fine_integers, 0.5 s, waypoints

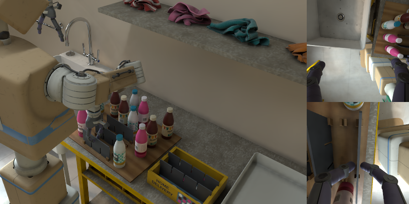R 287 -106 92, 1 0 -100, -98 18 -1, 9, tips 0 -13 145, 0 12 146. L 454 281 454, 0 0 -100, 0 -100 0, 126, tips 0 75 146, 0 -74 147. Base. Camera -509 -780 1051, 73 36 -58, 48 -87 7
28736,-10600,9238,-20073,24100,-47,907,0,-1321,14548,0,1245,14647,45384,28134,45352,-31410,22,17,12610,0,7455,14602,0,-7403,14656,0,0,0

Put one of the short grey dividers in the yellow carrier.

28678,-10588,9393,-20065,24097,-43,0,0,-895,14465,0,482,14477,45384,28046,45368,-31404,19,3,12610,0,7455,14602,0,-7404,14656,57,14,-1
